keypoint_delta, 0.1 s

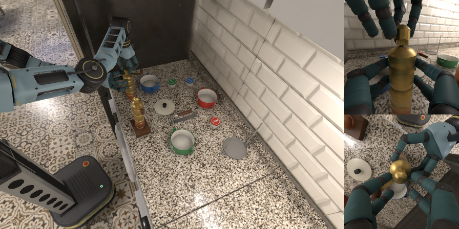R -194 605 756, 0 100 1, -83 -1 56, 32, tips 19 -24 131, 19 24 131, -19 23 131, -19 -23 131. L -208 680 740, 100 -1 0, 0 0 -100, 40, tips 18 28 130, 19 -28 130, -19 -28 131, -19 28 131. Base. Camera 813, 4 79 61, 100 -5 0

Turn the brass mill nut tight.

R491500505511499529485499468t500500500i500500500m500501500r500499500 L500504500499501515499501485t499476493i501539481m501540480r501461482
